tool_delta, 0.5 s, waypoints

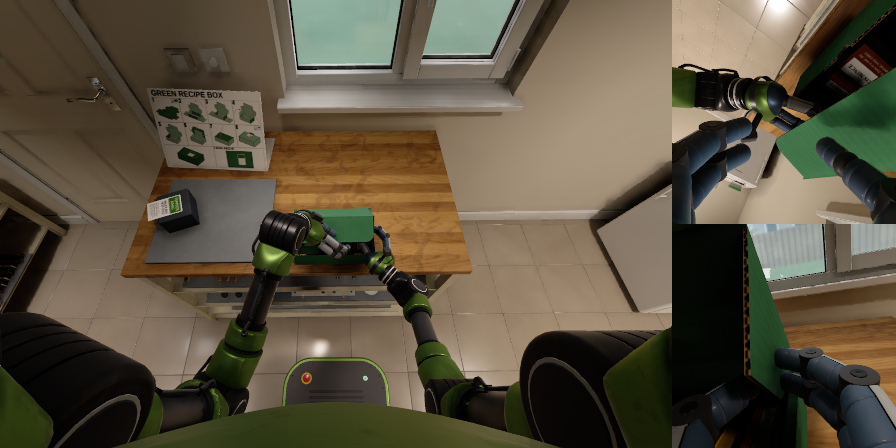R 118 823 456, -14 -2 99, 99 5 14, 0, tips 0 -13 144, 12 0 142, -12 3 144. L 3 702 352, 62 78 7, -43 26 87, 50, tips 0 34 145, 12 -33 147, -12 -34 146. Base. Head 0 60. Camera 1756, 0 87 50, 100 0 0

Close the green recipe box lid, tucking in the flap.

R500500500500500500501t500520490i500478484m500495498 L455534476462544546499t500499500i500500500m500500500 B499500500 E500500
